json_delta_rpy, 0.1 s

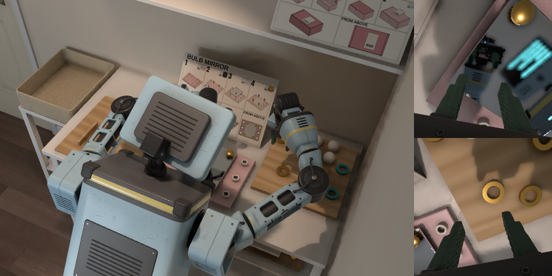R 594 -278 169, 0 -5 -100, -18 -98 4, 50. L 556 10 102, 1 0 -100, -92 -38 -1, 43. Base. Camera -596 -493 1470, 62 27 -74, 42 -91 2

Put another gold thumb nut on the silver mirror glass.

{"left": {"position": {"x": -2.3, "y": 25.2, "z": -1.1}, "rotation": {"roll": -0.2, "pitch": 0.0, "yaw": 5.9}}}
